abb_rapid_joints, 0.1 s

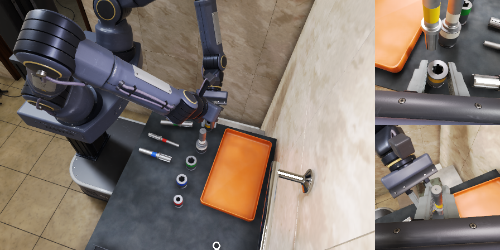R joints -3 35 2 107 49 26 67, 512 -37 158, 29 66 -69, 94 -35 7, 13. L joints 5 60 8 100 71 29 32, 499 -27 36, 16 -80 -58, -98 -20 0, 29. Torso joints 504. Camera 587 -566 844, -17 53 -83, 95 30 0
T_ROB_R: MoveAbsJ [-2.6,34.9,2.3,107.1,49.5,26.3,66.8], vmax, fine, tool0;
T_ROB_R: g_MoveTo 13.1;
T_ROB_L: MoveAbsJ [4.6,59.6,7.8,100.2,70.8,28.9,32.3], vmax, fine, tool0;
T_ROB_L: g_MoveTo 29.3;
Set_torso [503.5];

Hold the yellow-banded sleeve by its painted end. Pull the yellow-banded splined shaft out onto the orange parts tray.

T_ROB_R: MoveAbsJ [-12.3,35.9,-7.9,103.3,38.6,27.7,76.0], vmax, fine, tool0;
T_ROB_R: g_MoveTo 0.4;
T_ROB_L: g_MoveTo 0.0;
